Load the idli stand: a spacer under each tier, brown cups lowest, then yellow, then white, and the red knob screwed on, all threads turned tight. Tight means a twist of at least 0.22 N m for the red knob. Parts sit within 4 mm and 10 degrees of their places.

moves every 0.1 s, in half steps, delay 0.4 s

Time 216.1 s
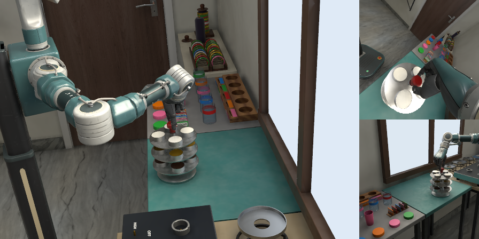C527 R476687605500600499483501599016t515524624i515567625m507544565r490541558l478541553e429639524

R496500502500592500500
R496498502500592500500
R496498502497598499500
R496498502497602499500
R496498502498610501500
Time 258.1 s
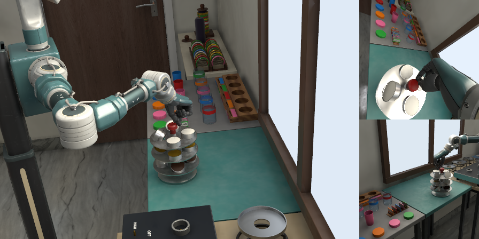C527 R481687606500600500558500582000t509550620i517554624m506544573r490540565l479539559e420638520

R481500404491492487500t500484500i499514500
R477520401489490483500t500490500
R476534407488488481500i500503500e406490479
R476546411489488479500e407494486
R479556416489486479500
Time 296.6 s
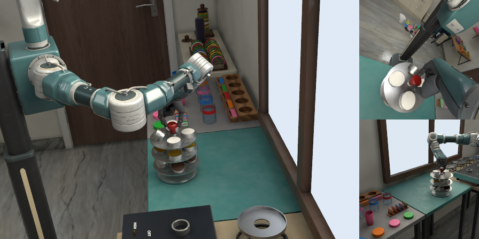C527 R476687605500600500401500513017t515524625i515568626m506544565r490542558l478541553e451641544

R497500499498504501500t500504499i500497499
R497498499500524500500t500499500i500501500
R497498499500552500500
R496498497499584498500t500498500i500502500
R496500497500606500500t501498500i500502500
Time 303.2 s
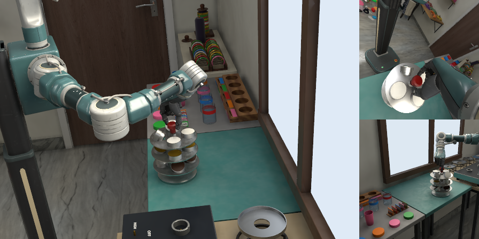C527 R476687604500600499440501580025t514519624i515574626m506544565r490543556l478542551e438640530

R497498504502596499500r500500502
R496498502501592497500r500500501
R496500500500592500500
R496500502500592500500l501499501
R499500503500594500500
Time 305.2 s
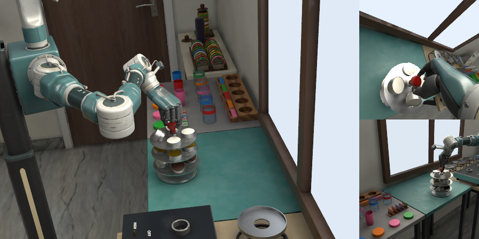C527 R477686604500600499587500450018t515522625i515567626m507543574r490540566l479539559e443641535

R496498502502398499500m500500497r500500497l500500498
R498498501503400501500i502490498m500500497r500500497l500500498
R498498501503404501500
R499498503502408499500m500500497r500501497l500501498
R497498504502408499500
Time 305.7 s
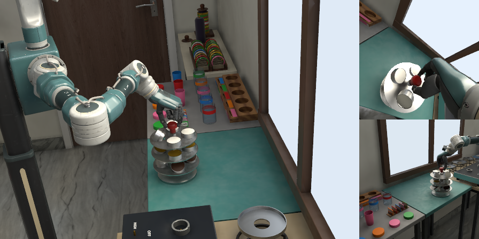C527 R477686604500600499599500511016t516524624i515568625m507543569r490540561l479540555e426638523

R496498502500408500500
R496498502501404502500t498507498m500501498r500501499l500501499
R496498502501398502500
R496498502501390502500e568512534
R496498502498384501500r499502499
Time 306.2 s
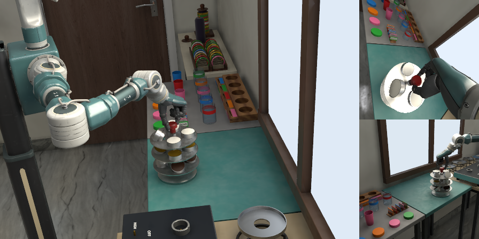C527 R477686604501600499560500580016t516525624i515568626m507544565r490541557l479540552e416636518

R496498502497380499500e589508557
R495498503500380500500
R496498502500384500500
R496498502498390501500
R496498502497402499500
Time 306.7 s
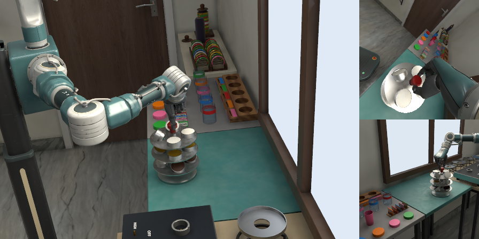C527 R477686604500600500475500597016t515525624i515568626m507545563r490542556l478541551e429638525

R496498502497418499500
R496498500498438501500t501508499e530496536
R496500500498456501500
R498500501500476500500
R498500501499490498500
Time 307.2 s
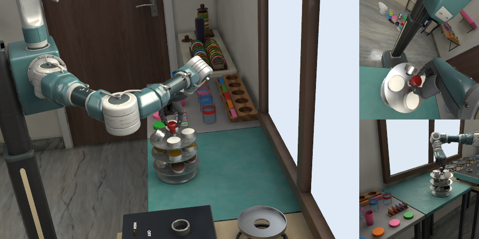C527 R477686605500600500406500535017t514524624i515568626m507545563r490543556l478541551e448641540

hold
hold
R497500504t502507498i501492498
R497500504500504500500t500503499i500497499
R496500502502524499500t500499500i500501500
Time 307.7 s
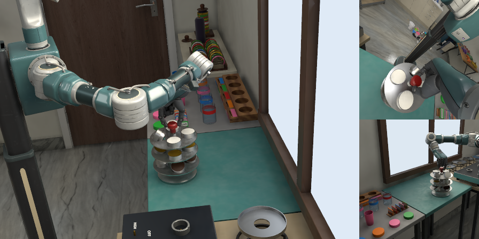C527 R476686604500600500400500502017t514524624i515567626m507545563r490543556l478541551e452641546

R498500501502552499500i500501500
R497498499502584499500t499498500i500502500
R497498499500606500500t499498500i500502500
R497498499500616500500t500495500i500505500m500500501e428488427
R498498501502618499500i500506500m500499505r500499502l500499504
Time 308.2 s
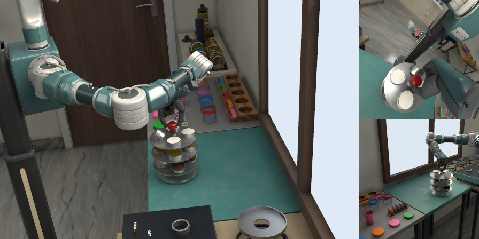C527 R476686605500600500400500507018t515523624i515568626m507545563r490543556l478541551e452641545

R498498501502620499500t501497500m500498507r500498506l500499503
R498500501502620499500m500499507r500499504l501498506
R498500501502616499500m499500506r501497504l501499504
R498498501502610499500r500498504l500500503
R496498502502602499500m500501503l500500502
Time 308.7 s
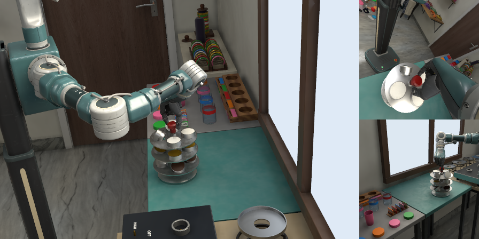C527 R477686604500600499440501580025t514519624i515574626m507544564r490543556l478541552e438639530

R496498502502596499500r500500502
R496498502502592499500r500501502
R496500502500592500500l501500501
R496500502500592500500
R498498501500596500500
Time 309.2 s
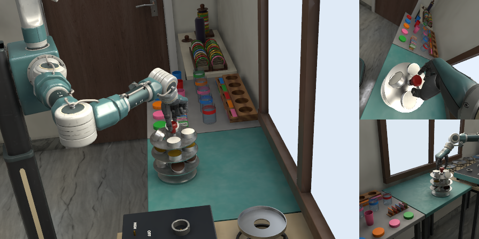C527 R477686604500600499533501595027t515518624i515576626m506543573r490539564l478540558e419636519

R498498501500600500500
R498498501499606498500
R498500501499612498500e600514561
R498500501499610498500t500504500i500495500
R498498501497592499500t500505500i500494500
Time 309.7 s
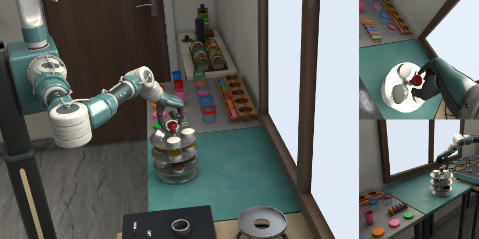C527 R476686604499600500590501543027t515518624i515576626m506544574r490540566l479539559e419636519

R496498502498566501500t500505500i500494500
R496498500498536501500t500504500i500494500
R497498499498510501500t500504500i500494500
R496500500499490503500t500504500i500496500
R496500502499474503500t500503499i500496499
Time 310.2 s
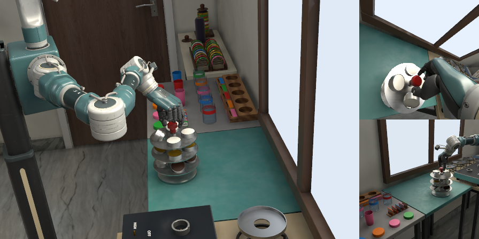C527 R477686604501600501590499457023t515520624i515572626m507544574r490540566l479539560e440640533

R496500502500458500500t500507498i501492497m500500497r500500498l500500498
R498500501500444500500t500508498i501490497r500500497
R498500501500430500500t500508499i502489498m500500497l501500497
R497498504500416500500t498508498i502490498m500500497r500500497
R497500504500404500500t496508498m500500497r500500497l501500498
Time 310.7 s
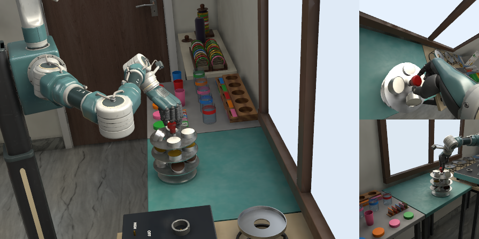C527 R477686604500600500587500450017t515524625i515568626m507544574r490540566l479539560e442641535

R496500502502398499500t494508498m500500497l500500498
R498498501502400499500m500500497r500500497l500500498
R496498502502404499500
R497498506503408501500m500500497r500501497l500501498
R495498507503410501500
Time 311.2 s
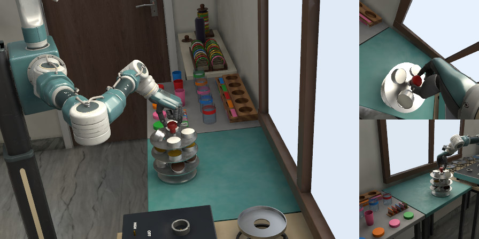C527 R477686604499600499599501511016t518525624i515568626m507544569r490540562l479540556e426638523

R496498505502410499500m500500497l500501498
R496498505502404499500
R494498505500398500500m500501498r500501499l500501498
R497498504500390500500e567512533
R497498504500384500500
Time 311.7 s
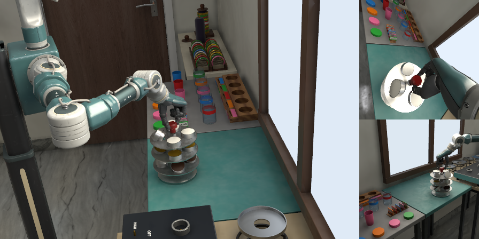C527 R477686604500600499561501579016t515525624i515568626m507544565r490540558l479541553e416636518

R495498503500380500500r499501499e585510555
R495500503498380501500
R495498503498382501500
R496500502498388501500
R496500502499400498500t495508499r500501500e559502561
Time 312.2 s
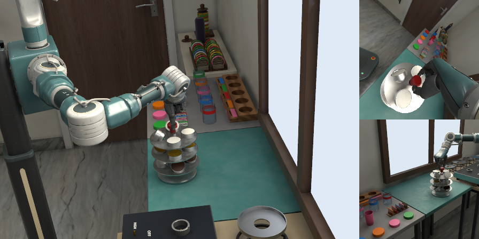C527 R477686604500600500478500597017t516524624i515568625m507545563r490541557l478542551e429638524

R495500498497416499500
R495498498497436499500
R497500499498454501500
R497500499500472500500t500508498
hold
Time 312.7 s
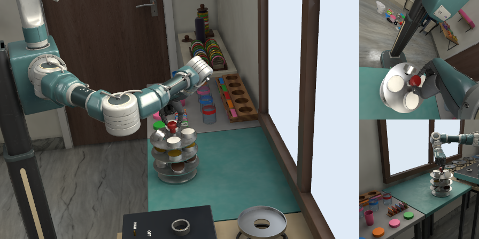C527 R477686605500600501407500537017t515524624i515567625m507545562r490542556l478542551e448641540

hold
hold
R497500495497508499500
R498500492496516497500
R498500492496522497500
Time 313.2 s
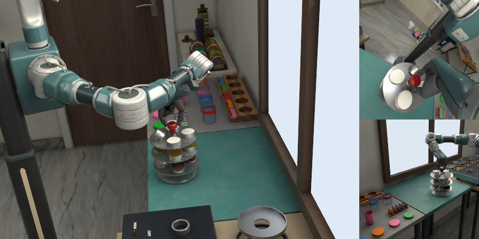C527 R476686605500600501400500502016t514524624i515567625m507545562r490543556l478542551e452641546

R499500494499520498500
R500500496500514500500t503508499
hold
R498500496
Rt505507499
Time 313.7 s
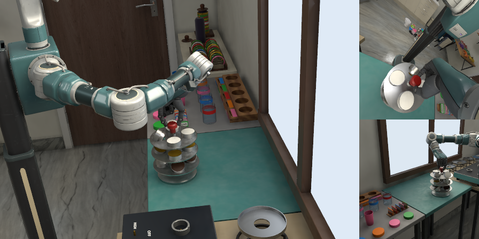C527 R476686605500600499401500511016t511525624i515567625m507545562r490543556l478542551e451641545

hold
R498500496499502498500t505511497i502486496
R496500497t506513497i503484496
R497500499
R497500499499502498500
R497500499t503507499i501492498
Rt499500500i499500500
Rt499499500i499501500
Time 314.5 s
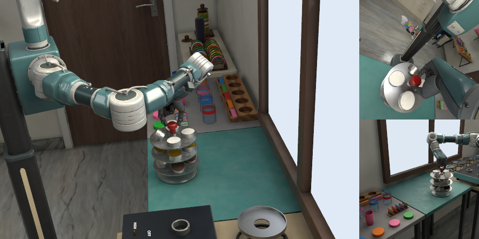C527 R476686605500600500401500515015t511525624i515567625m507545562r490543556l478542551e451641544

Rt500499500i500502500
Rt500498500i500502500
Rt501497500i501502500
Rt502494500i500507500m500499504r500499502l500499503
Rt503495500i500505500m500498507r500498506
Rt503497500m500499508r500499505l501498506
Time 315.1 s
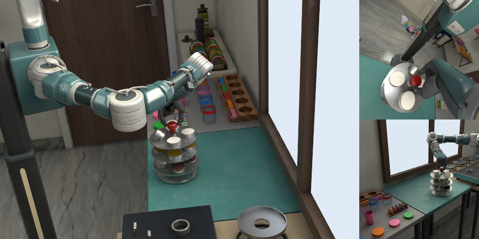C527 R476686604501600500401501515018t511524624i514569626m507545562r490543556l478542551e451641544

Rm499500506r500499503l501499503
Rm499500505r500500502l500500502
Rr500500502l500500502
R497500499m500500502r500500502
R497500495r500500502
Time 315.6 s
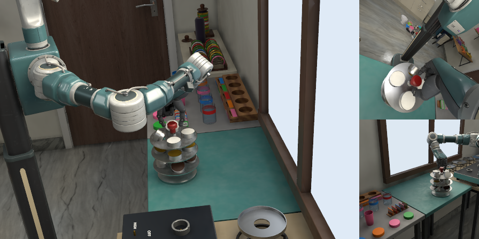C527 R476686605501600499401501516026t513518624i515576626m507543569r490541561l478540554e451641544

R497500495r500500502l500500502
hold
hold
Rt500505500i500494499r500499501l501499501
hold
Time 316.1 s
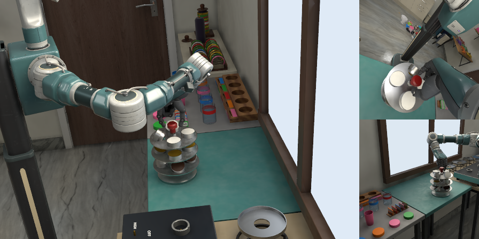C527 R476687604501600499401501516027t514518624i515576626m506543574r490541564l478540558e451641544

Ri500494500
Rt500504500i500496500
Ri500496500
Rt500504500i501500500
Rt501502499i501496499
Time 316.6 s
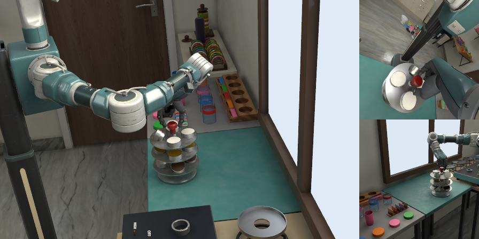C527 R476687604501600499401501516020t514522624i515571625m506543574r490540566l479539560e450641543

Rt501508498i501491498m500500498r500500498l500501498
Rt501513497i501485497m500500497r500500497l501500497
Ri501486497m500500497r500500497l501500497
Rt501513497m500500497r500500497l501500497
Rm500500497r500500497
Rm500500497r500500497l500500498
Rm500500497r500500497l500500498
hold
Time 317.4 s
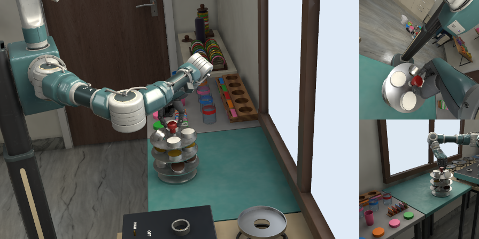C527 R476687604501600499401501516016t515525624i515568625m506543571r490540563l479539557e450641543

Ri502486496m500500497r500501497l500501498
hold
hold
R498496501m500501498r500501499l500501499
R498492501500500500500
R498488501501500502500
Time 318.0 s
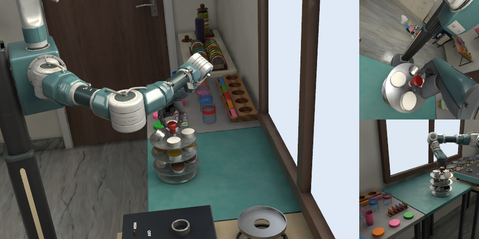C527 R476687604501600499401501516016t515525624i515568625m506543565r490540558l479540553e450641543

R496498502500500500500m500501499r499501499l500501499
R496500502
hold
hold
hold
hold
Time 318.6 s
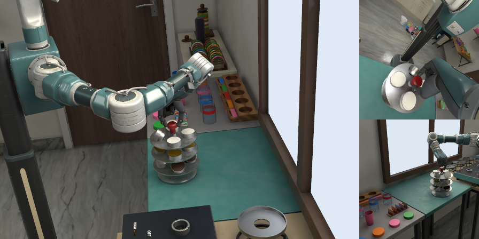C527 R476686604500600500401500516016t515525624i515568625m506545563r490542557l478541552e450641543

hold
R498496501501500502500
R498492501
R498488501
R496488502
R496488502
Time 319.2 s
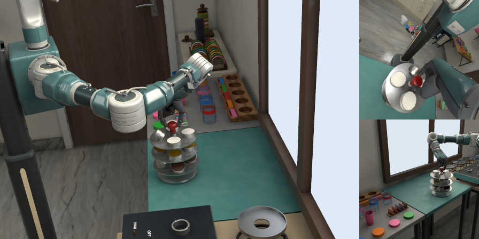C527 R476686604500600499401500516017t515525624i515568625m506545562r490542556l478542551e450641543

R496488502
R498486501
R498488501
R496488502
R496488502
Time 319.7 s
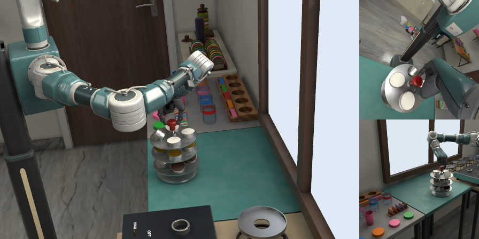C527 R476684604500600500401500516017t515525624i515568625m506545562r490542556l478542551e451641543

R496490502
hold
hold
R499482494
R501466484500502500500
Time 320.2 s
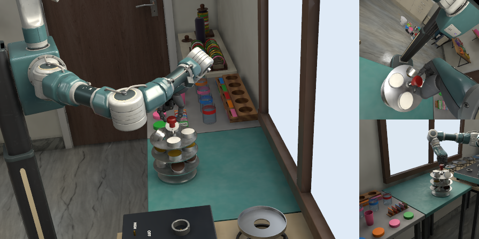C527 R476681604500600500401500516017t515525624i515568625m506545562r490542556l478542551e451640544

R507462462499512498500
R513474439499524498500
R521498419500538500500
R522522409500548500500
R523542411500554500500
R520554417500558500500
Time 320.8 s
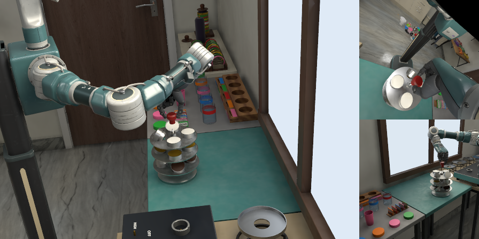C527 R477676600500600500402500518017t515525624i515568625m506545562r490542556l478542551e449638542

R517564425500562500500
R516572431499564498500
R515578438499564498500
R512584446499562498500
R511590456499560498500
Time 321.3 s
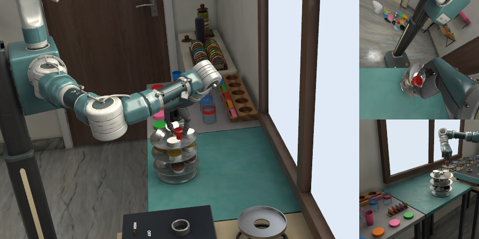C527 R483682579499600500417499556017t515525624i515568625m506545562r490542556l478542551e437639530

R508592464499556498500
R504594473499552498500
R501590481499544498500
R499572489500532500500
R499550498502520499500
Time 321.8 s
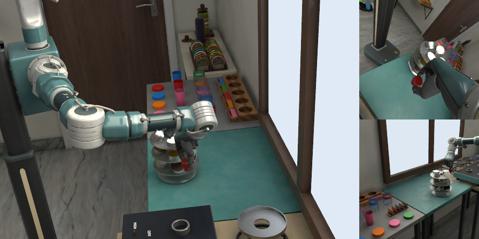C527 R487702564499600500458500591017t515525624i515568625m506545562r490542556l478542551e425640522

R499526503501510497500
R497510504
R496502502499502498500
hold
R498498501500500500500
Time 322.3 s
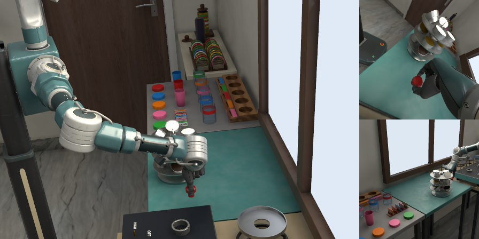C527 R488722559499600500491500600017t515525624i515568625m506545562r490542556l478542551e422641521

hold
hold
hold
hold
R496502502
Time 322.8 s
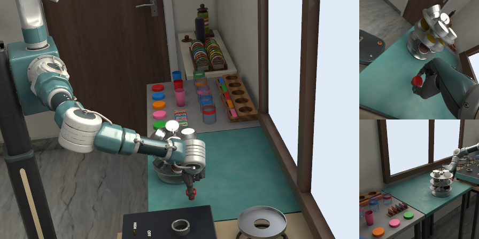C527 R488724559500600500493500600017t515525624i515568625m506545562r490542556l478542551e422641520

R496508502497500499500
R496510502
R496510502498500501500
R496510500
R496510500
R496508502
R496508502
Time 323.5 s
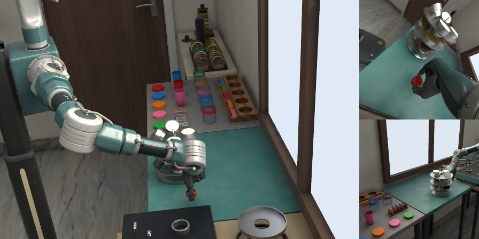C527 R488725559500600499493501600017t515525624i515568625m506545562r490542556l478542551e422642521

R496510502
R496510500
R496510500
R496508502
R498498501
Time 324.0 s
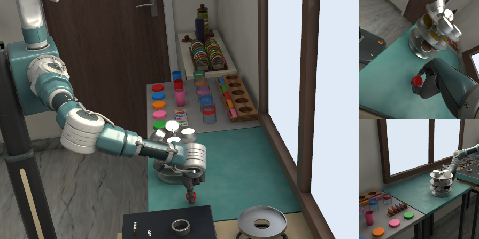C527 R488728559500600499493501600017t515525624i515568625m506545562r490542556l478542551e423643521

R498496501t502514497i501488497r500501500
hold
hold
R496498502
hold
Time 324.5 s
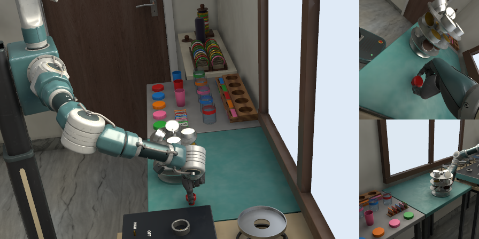C527 R488729559500600499493501600017t515524624i515567625m506545562r490542556l478542551e424643521

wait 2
Rt501508499i501493499
Rt500501500i500499500
Rt500499500i500501500
Rt500498500i500501500
Rt500498500i500502500
Rt500498500i500502500
Rt500494500i500507500m500499504r500498502l500499501
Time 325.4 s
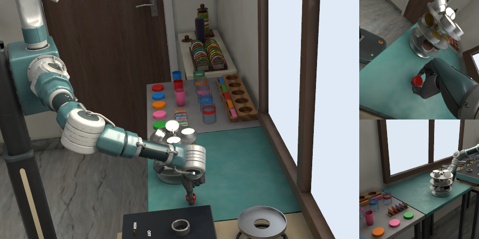C527 R488729559499600499493501600019t515523624i514569625m506545562r490543556l478542551e423643521

Rm500499506r500499504l500500503
Rm500500506r500497505l500499504
Rm500500506r500499506l501497504
Rm500500505l501498505
Rm500499504r500501503
Ri501501500m500499503r500500502
Rr500500502l500500502
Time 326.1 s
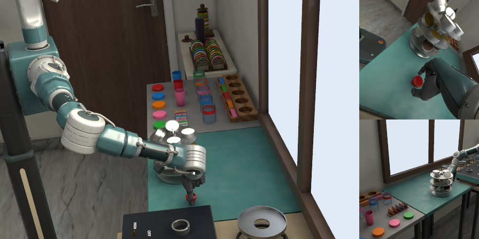C527 R488729559499600499493501600029t515517624i514577625m506544568r490541560l478541554e423643521

Rm500500501
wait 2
R496496502l501500500
R496488502e503492501
R498476501e503480501
R498462501e503468501
R498452501e500462500
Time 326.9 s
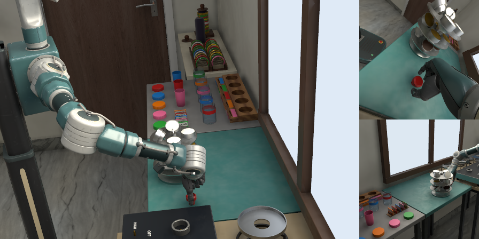C527 R488729559499600499493501600029t515516624i515578625m506543574r490540566l478539560e423643521

R496450502e500460500
R496454502498500501500e501462502
R496458502e503462501
R498460501e504462503
R498458501e503462501
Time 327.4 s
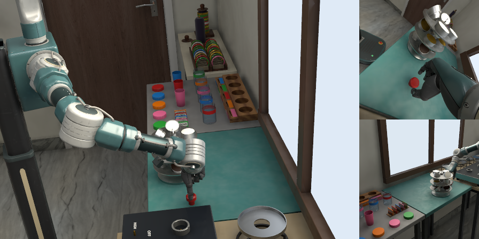C527 R488723559500600499493501600029t515516624i515578625m506543574r490540566l479539560e423637521

R496462502e501464502
R496462502e501464502
R496458502e503460501
R498456501e503460501
R498458501e501464502
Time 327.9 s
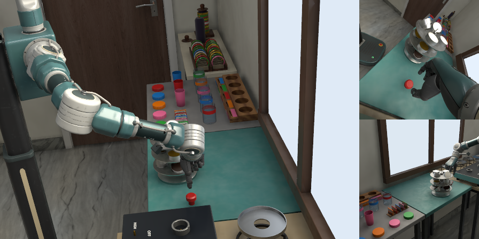C527 R488712559499600498493502600029t515516624i515578625m506543574r490540566l479539560e423627521

R496462502e501466502
R496460502e501462502
R496454502e503456501
R498452501e503456501
R498456501e503460501
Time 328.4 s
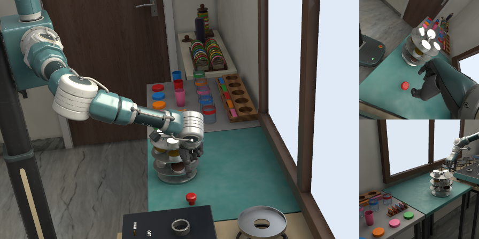C527 R488702559499600498493502600029t515516624i515578625m506543574r490540566l479539560e423617521

R496464502e504464503
R496462502e503462501
R496462502e502466504
R498468501e505466504
R496484500e506478503
